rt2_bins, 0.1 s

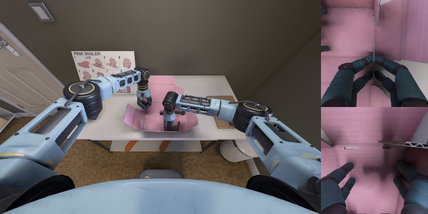R 442 -49 16, 0 0 -100, -100 4 0, 84, tips 19 -49 131, 19 51 131, -19 49 130, -19 -50 131. L 536 103 62, -25 1 -97, 3 100 0, 0, tips 19 6 131, 19 -8 131, -19 -8 131, -19 6 131. Base. Head 0 55. Camera 124 0 639, 57 0 -82, 0 -100 0

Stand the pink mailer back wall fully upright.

0 128 128 128 128 128 128 71 128 128 128 128 128 128 128 128 128 128 128 128 123 129 127 128 115 128 255 128 128 128 128 128 128 128 128 128 128 128 128 128 128 128 128 128
